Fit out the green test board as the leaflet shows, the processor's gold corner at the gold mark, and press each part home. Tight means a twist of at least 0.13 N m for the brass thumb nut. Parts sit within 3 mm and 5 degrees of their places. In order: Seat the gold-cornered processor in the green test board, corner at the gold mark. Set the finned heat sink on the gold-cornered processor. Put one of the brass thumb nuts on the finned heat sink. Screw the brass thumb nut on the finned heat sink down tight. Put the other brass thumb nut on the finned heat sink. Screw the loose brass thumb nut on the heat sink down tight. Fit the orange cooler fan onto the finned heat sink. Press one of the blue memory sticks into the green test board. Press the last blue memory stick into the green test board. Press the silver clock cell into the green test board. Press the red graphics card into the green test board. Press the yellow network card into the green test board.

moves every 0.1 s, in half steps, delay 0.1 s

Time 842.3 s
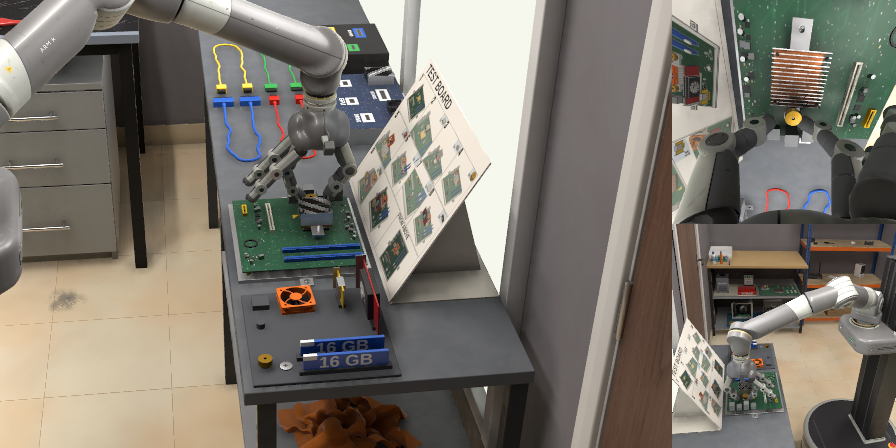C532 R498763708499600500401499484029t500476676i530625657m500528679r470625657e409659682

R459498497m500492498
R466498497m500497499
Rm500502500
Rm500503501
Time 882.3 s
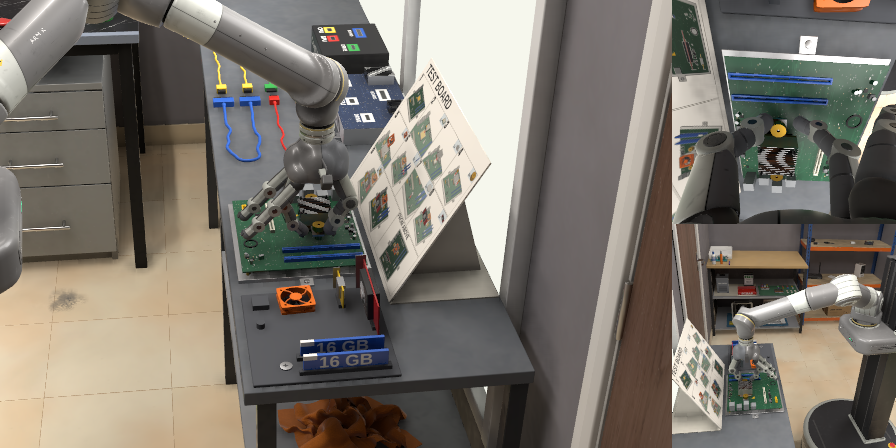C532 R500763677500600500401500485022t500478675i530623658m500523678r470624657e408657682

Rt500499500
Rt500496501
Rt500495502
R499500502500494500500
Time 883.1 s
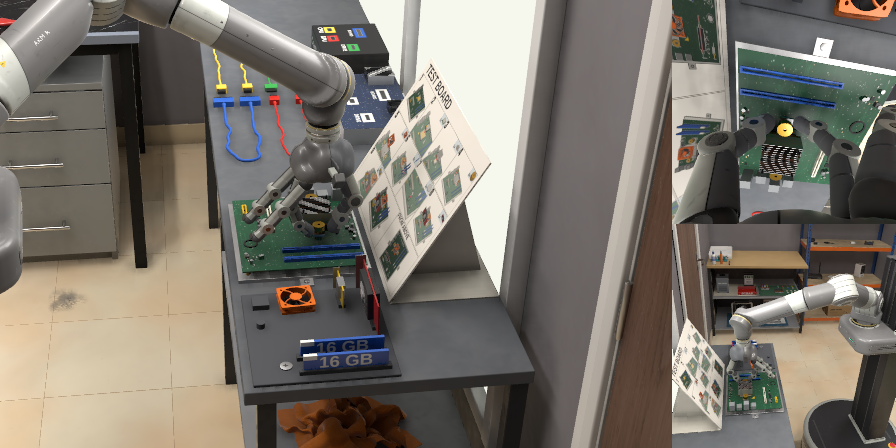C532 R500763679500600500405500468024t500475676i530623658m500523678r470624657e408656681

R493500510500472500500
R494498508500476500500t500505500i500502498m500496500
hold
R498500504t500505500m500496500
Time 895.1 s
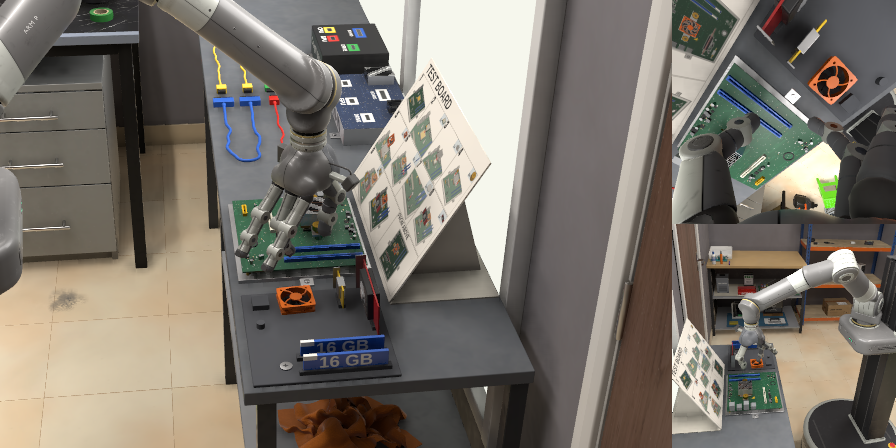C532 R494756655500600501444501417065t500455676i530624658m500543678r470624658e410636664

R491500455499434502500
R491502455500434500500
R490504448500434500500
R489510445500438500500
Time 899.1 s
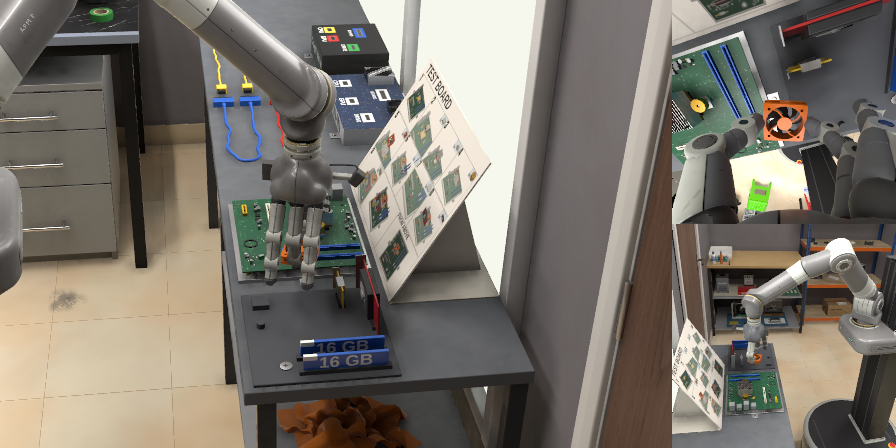C532 R492753651500600499471499404053t500462676i530598675m500538678r470595676e409632661

R507484566500566500500
R509486567500564500500
R508490569502564501500
R506492568500566500500
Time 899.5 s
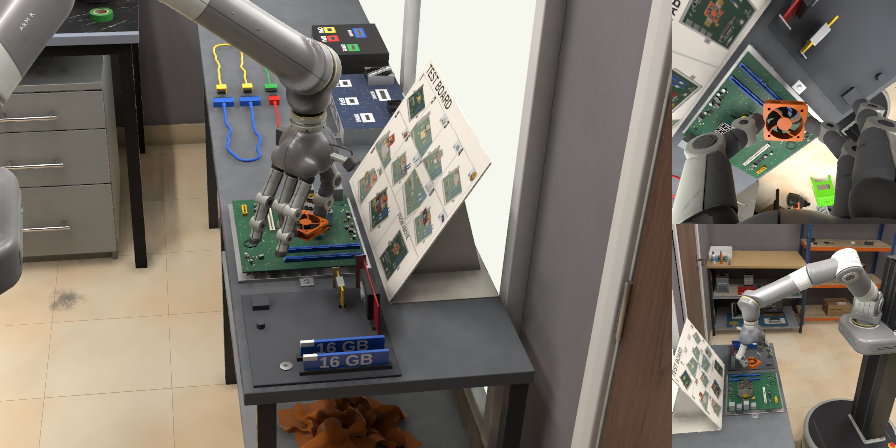C532 R494750666499600500428499431053t500462676i530598675m500538678r470595676e405639672

R508494569500566500500
R507498571501562498500
R509504576501556498500
R510510579500550500500
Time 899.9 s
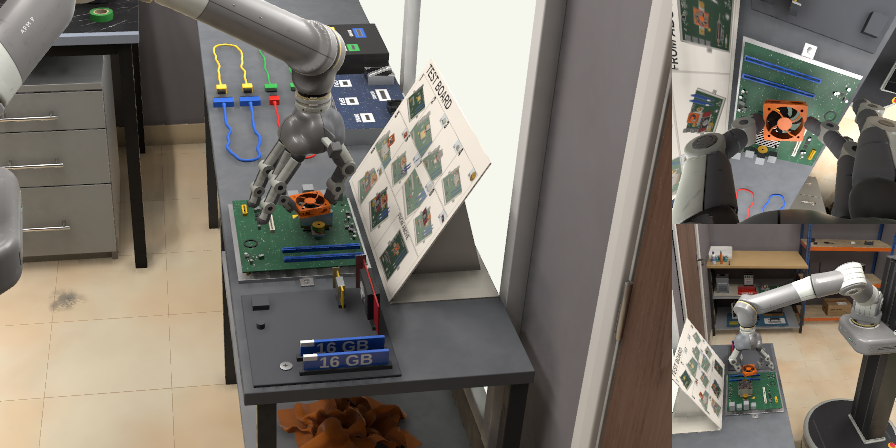C532 R496749682500600500404500472053t500462676i530598675m500538678r470595676e402649681

R508518564502532501500
R505520540502514501500
R503512517
hold
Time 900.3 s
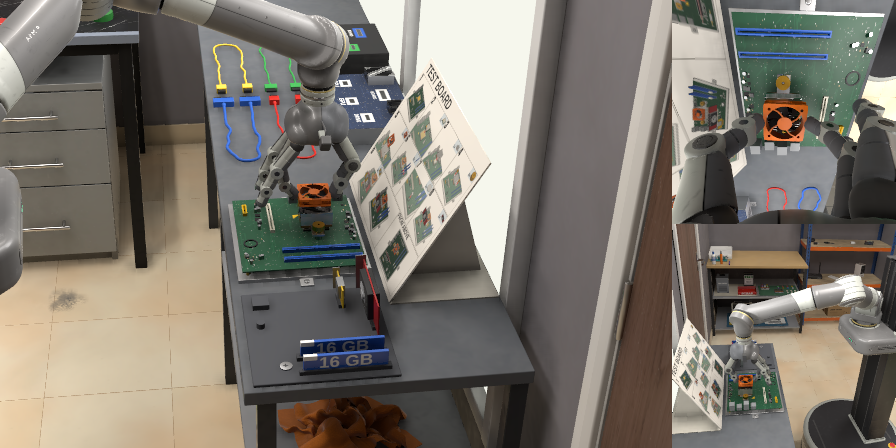C532 R497753692499600500401499488053t500462676i530598675m500538678r470595676e403656684

R500500500
hold
Rt500512498i500500499m500481496r500502499
R501502498501498498500t500524493i500503498m500464488r500506497
R502502496501496498500t500537486i500503498m500446475r500505497
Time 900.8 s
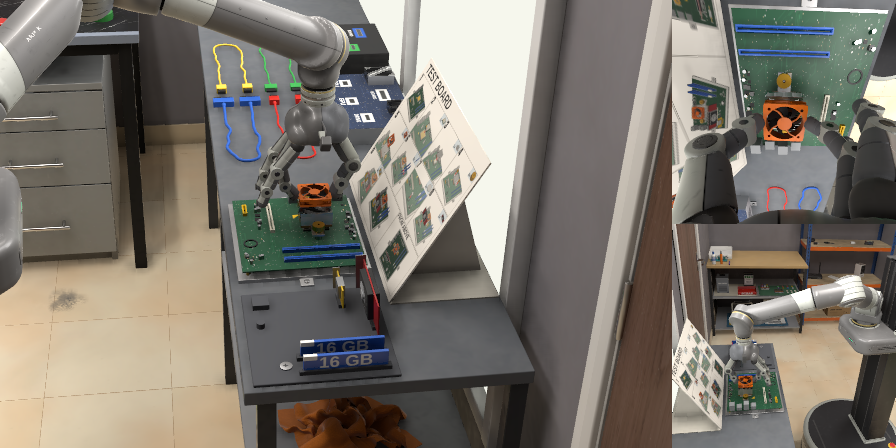C532 R497753693499600501401500487052t500462676i530598675m500537678r470597675e403656685

R501502498t500540484i500501500m500443471r500501499
R503504499i500497501r500497501
R500508500t500538485i500496502m500444472
R500508500i500496502m500444473r500497502
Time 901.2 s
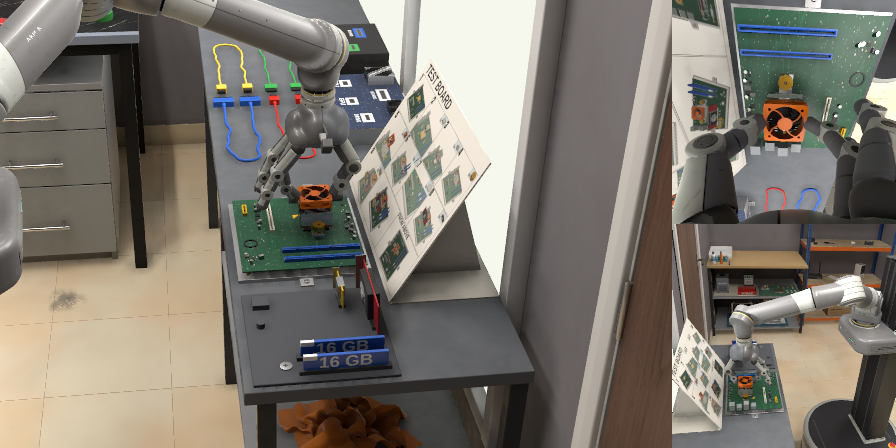C532 R497754692500600501401500486050t500463675i530597675m500537678r470597675e403656685

R500506500t500537486
R500506500
R498510499
R499514497t500536486i500499500m500445474r500499500
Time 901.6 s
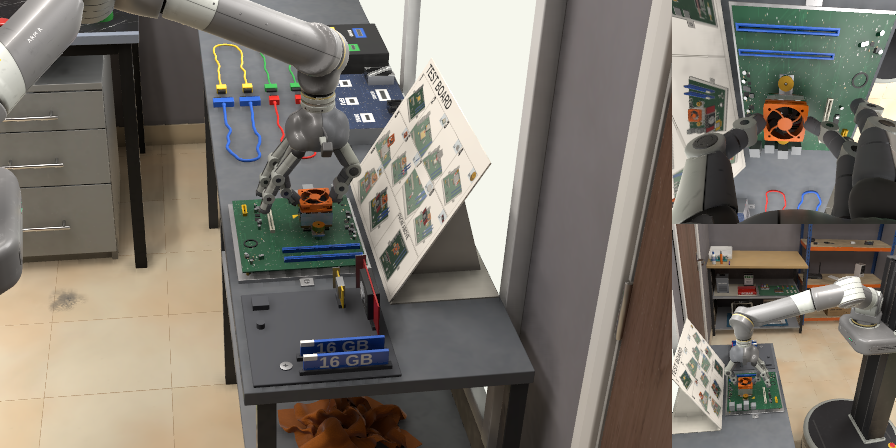C532 R497756692500600501401500486050t500463675i530595676m500537678r470595676e403657685

R499516497
R498522495
R498528495
R496532494t500538485m500444473
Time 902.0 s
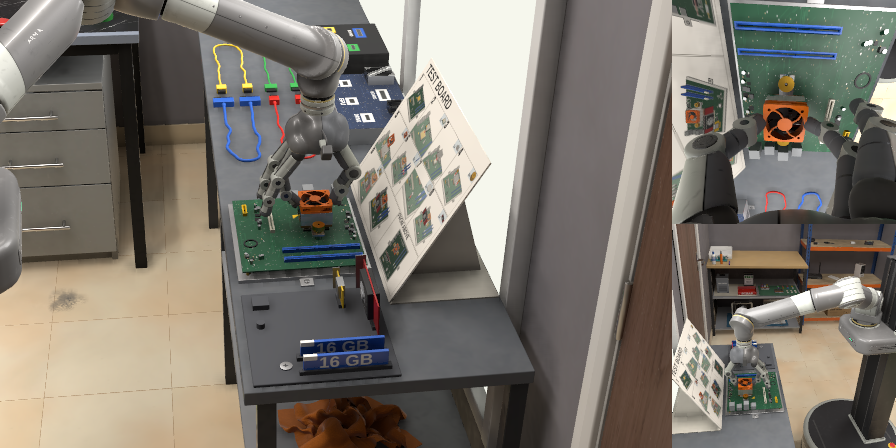C532 R497757692500600501401500485050t500463675i530594676m500537677r470594676e404658685

R496532494
Rt500539485m500443473
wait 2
R498522495
R499514497
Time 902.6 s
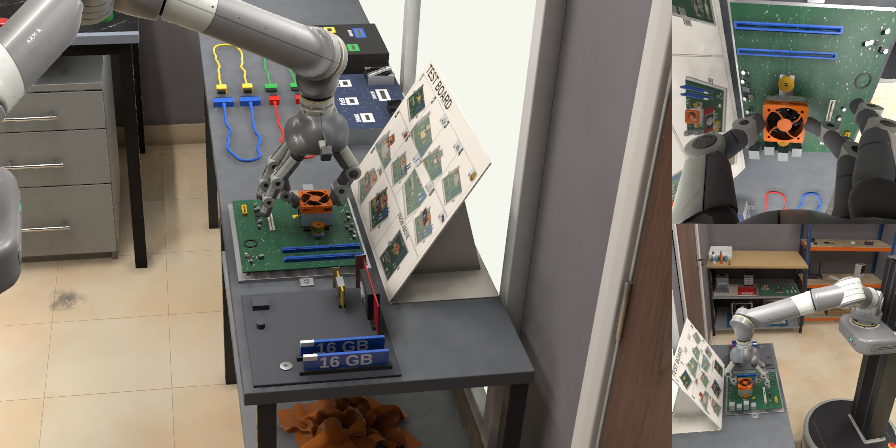C532 R497757692500600501401501485050t500463675i530594676m500536677r470594676e404658685

R499506497
R498498499
R501498498
R501498498
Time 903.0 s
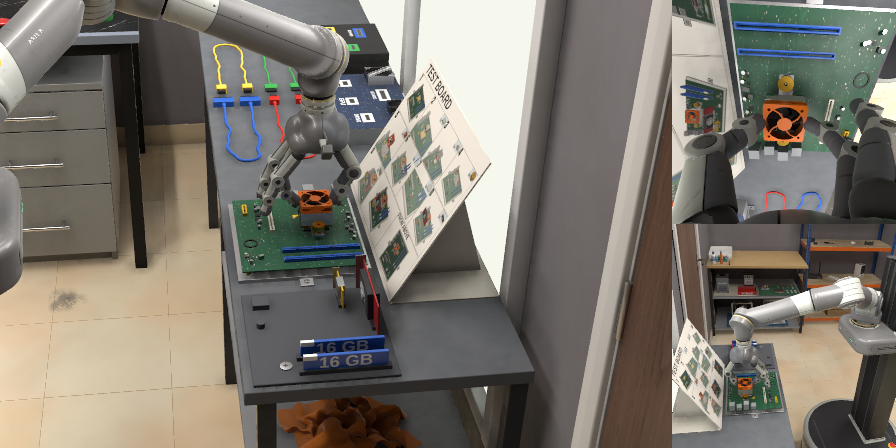C532 R497757692499600501401500486050t500463675i530594676m500537677r470594676e404657685

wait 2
Rt500521494m500468490
Rt500499500m500499500
Rt500498500m500501500
Rt500498500m500502500
Rt500497500m500502500
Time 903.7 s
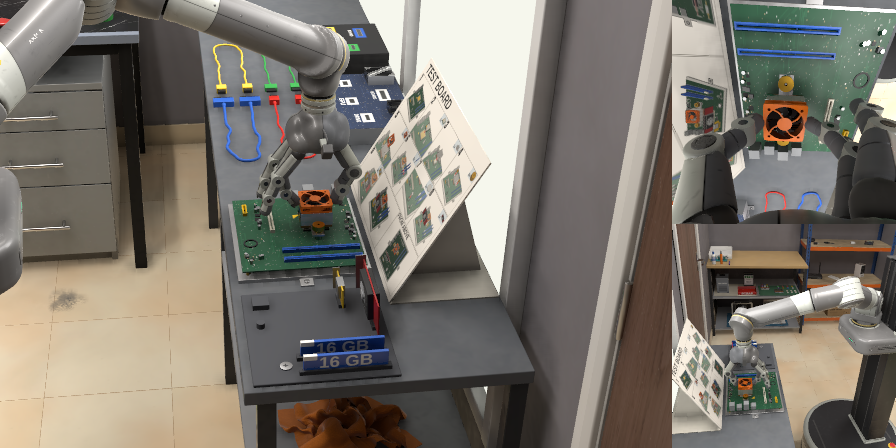C532 R497756692500600501401500486056t500460675i530594676m500539678r470594676e404657685

Rm500502500
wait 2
Rt500498500i500514493r500514493
Ri500520489r500520489
Rt500498501i500522487r500522486
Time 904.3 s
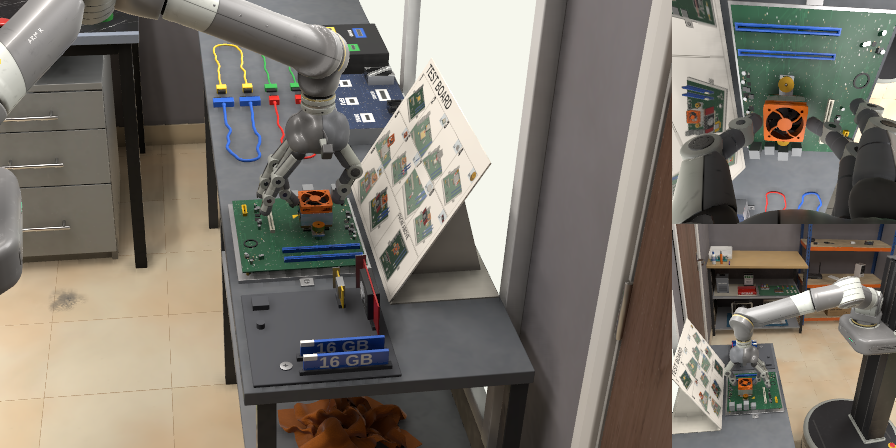C532 R497756692500600501401500486060t500458675i530597675m500541677r470597675e404657685

Ri500516489r500516489
Ri500511491r500511491
R499490493t500492500m500509500r500506495
R501474480t500483500i500504496m500517501r500502498
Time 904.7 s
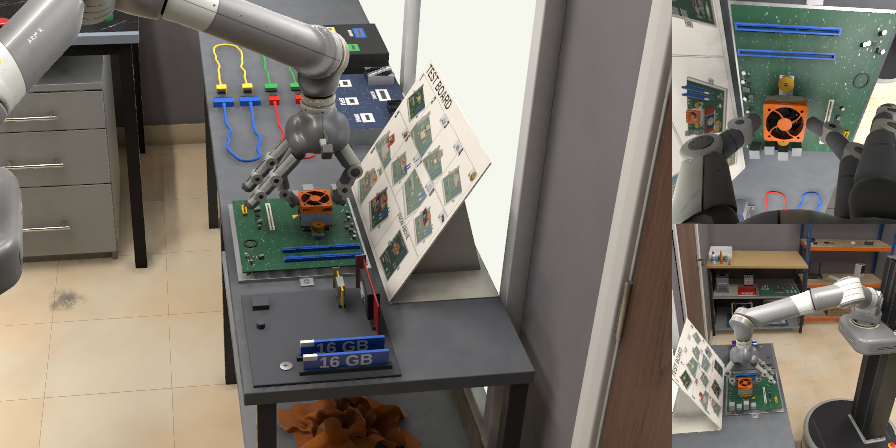C532 R497756692500600501401500486062t500456676i530621661m500541677r470622659e404657685

R505464458t500476500i500505496m500524501r500505496
R509464428t500472500m500527500
R514468404t500473500m500525500r500503497
R515476389498500499500t500482499m500517499e519474471
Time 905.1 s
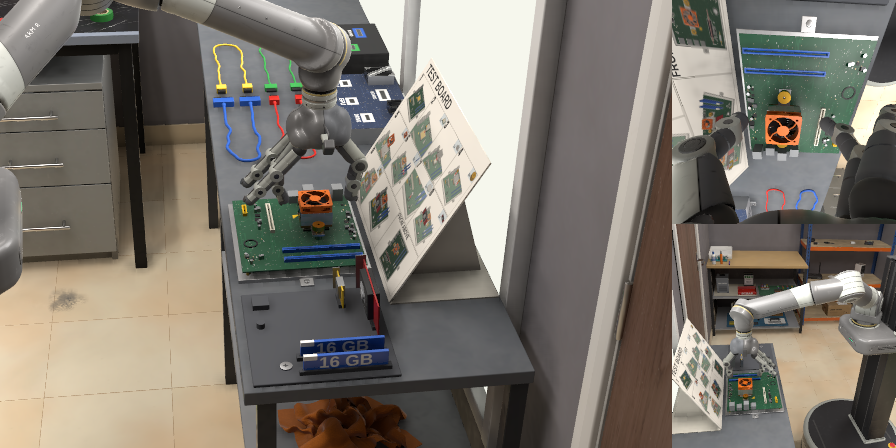C532 R499749680500600501401500485116t500430677i530624658m500570679r470624657e405649679

R516484383t500489499
R514488382497500501500
R514492382
R516498383t500499500
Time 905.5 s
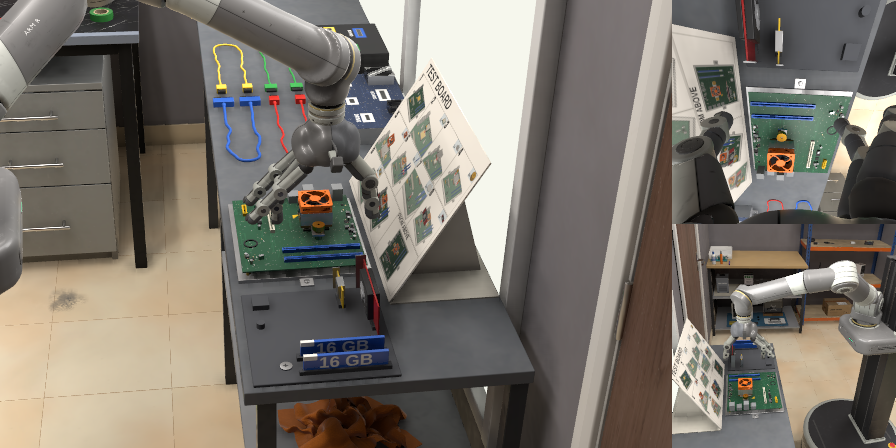C532 R502745654500600500401500485142t500416676i530625657m500582678r470624657e411645672

R516502383498500499500
R516506383
R514510382497500501500
R515514385
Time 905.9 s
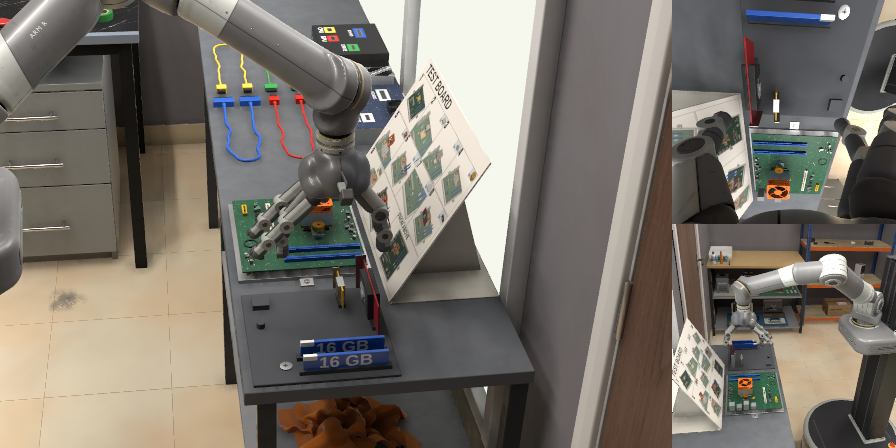C532 R505746631500600499401500485143t500415676i530625657m500582678r470624657e418643664

R514522391498498499500
R511530401
R510534422
R506536452
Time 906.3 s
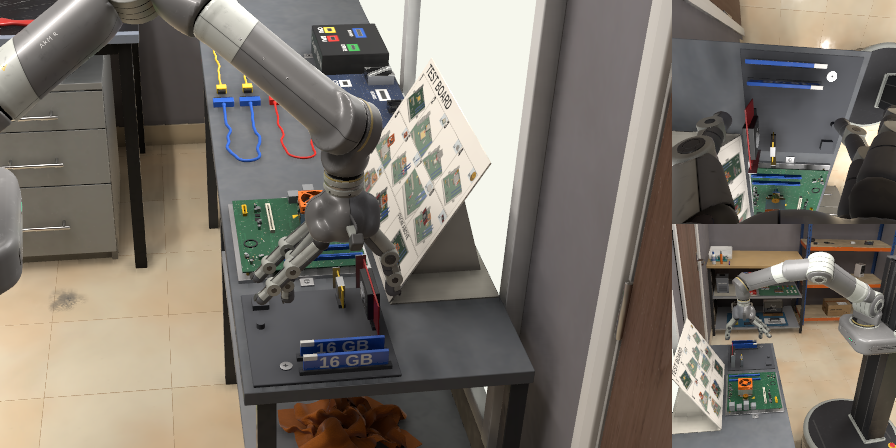C532 R509752605500600498401500484143t500415676i530625657m500582678r470624657e430646651

R503528477
hold
hold
hold
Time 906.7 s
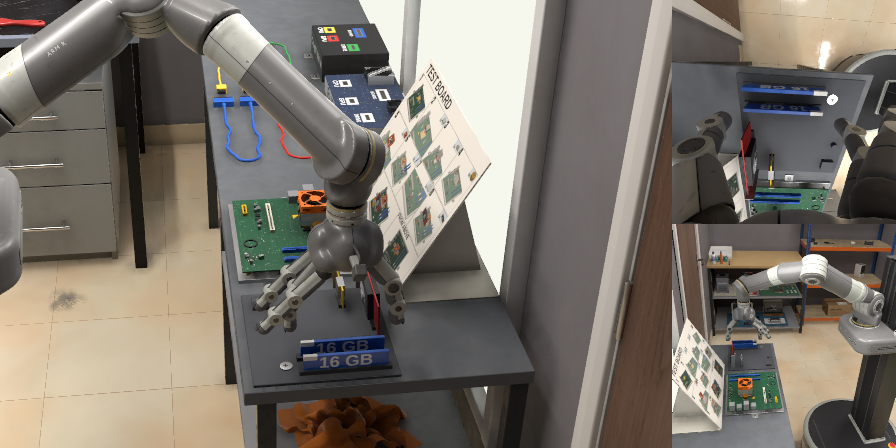C532 R509756600500600498401500484143t500416676i530625657m500582678r470624657e432648650

R500500500
R500504500
R500522500500502500500
R500540500502502501500
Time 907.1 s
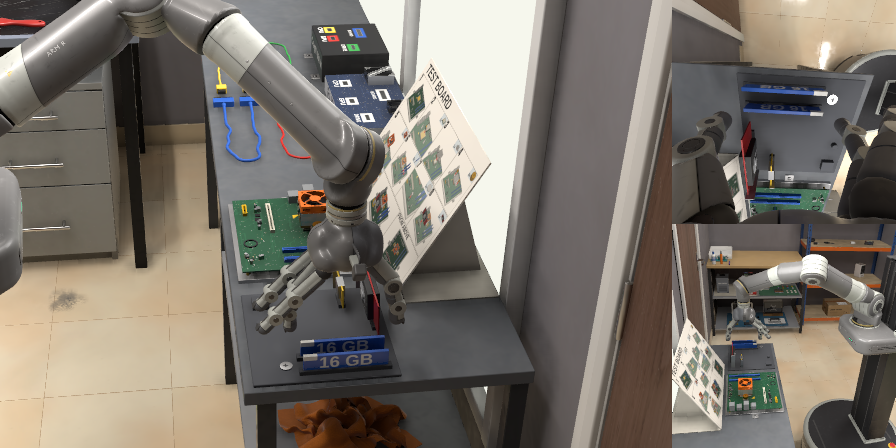C532 R509757600500600498401500484143t500415676i530625657m500582678r470624657e433649650

R500544500
R499538497
R498522499
hold
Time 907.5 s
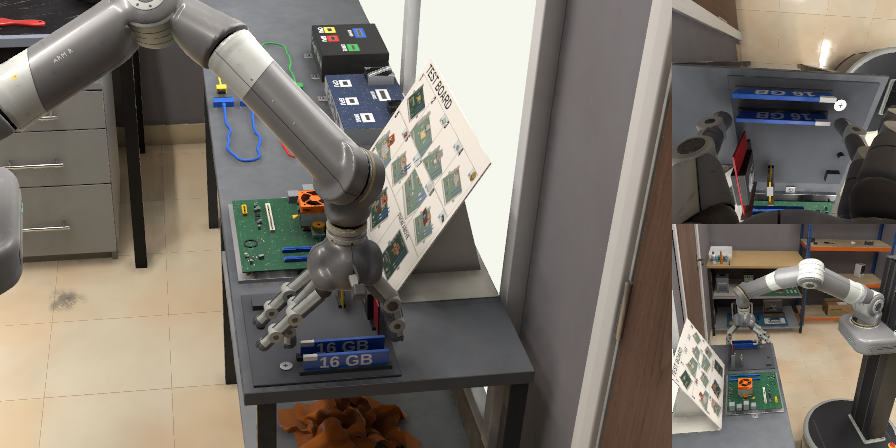C532 R509766600500600499401499485143t500416676i530625657m500582678r470624657e436653650

R500500500
Rt500505500m500496500
Rt500513500m500488500
Rt500509500m500496500
Rt500502501i500498502m500495502r500498502
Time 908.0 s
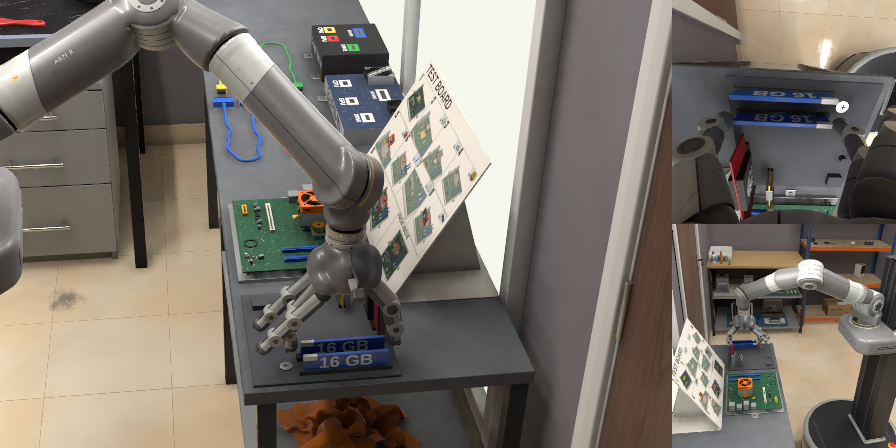C532 R509766600500600499401500485129t500422676i530625657m500575678r470624657e436653650

Rt500505502i500495505m500488503r500493506
Rt500510503i500493506m500480503r500493506
Rt500511502i500492507m500483502r500492506
Rt500513502i500492506m500482502r500492506
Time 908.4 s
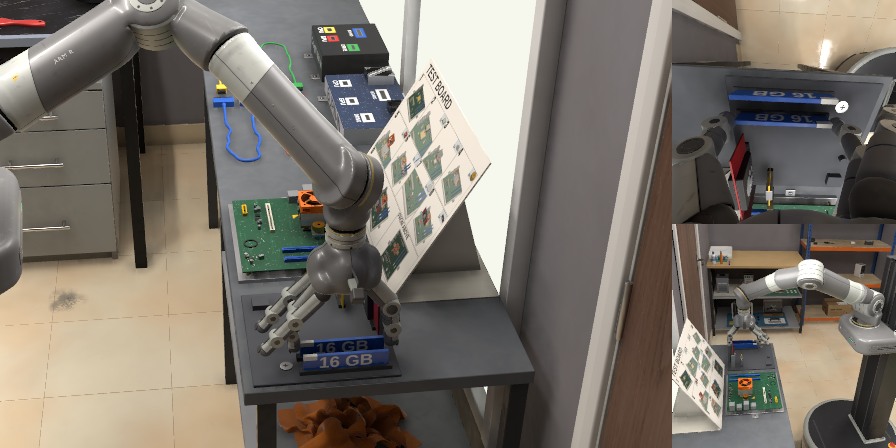C532 R509766600500600499401500485128t500422677i530620661m500573679r470618662e436653650

Ri500492506r500492506
Ri500492506r500492505
Ri500492505r500492505
R500498500t500517502i500496503m500475502r500492505
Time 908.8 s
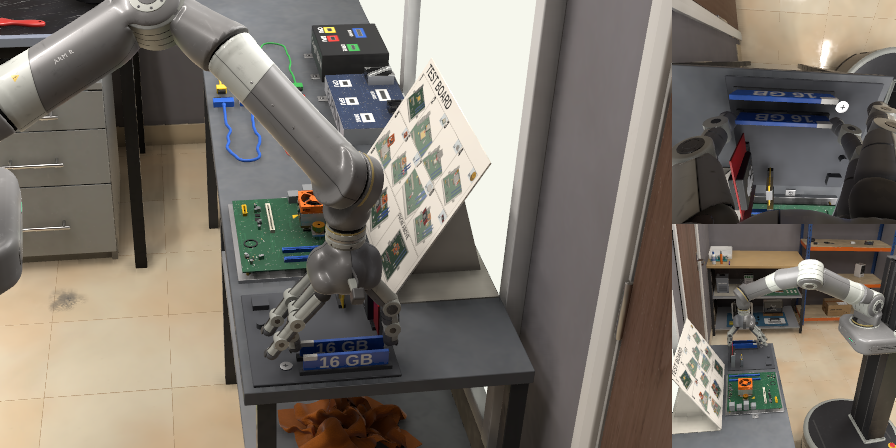C532 R509766600500600499401500485127t500423677i530612668m500574679r470610668e436653650

R500480500t500531501i500500499m500452498r500494504
R500458500t500545499i500499500m500432490r500495503
R499436502t500545499i500500499m500431490
R499424511t500545498i500503498m500430489r500498501
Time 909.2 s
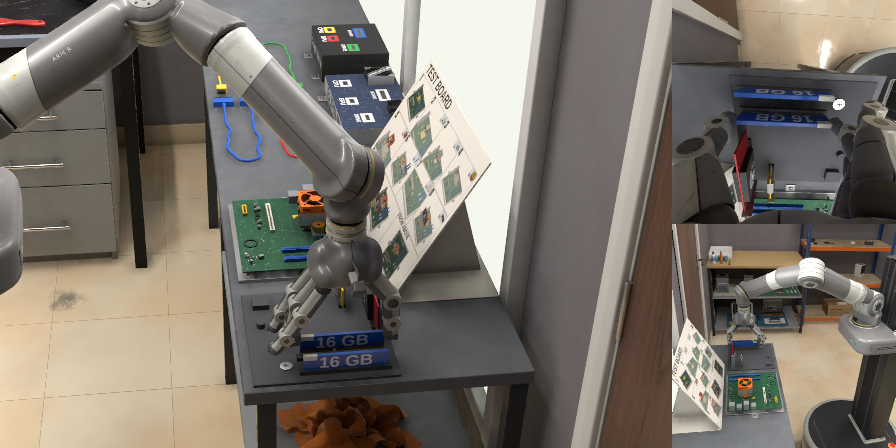C532 R509760600500600499401500485125t500425677i530604673m500574679r470601674e433649650

R495430538r500498501
R490444569r500498501
R489462595
R488476610
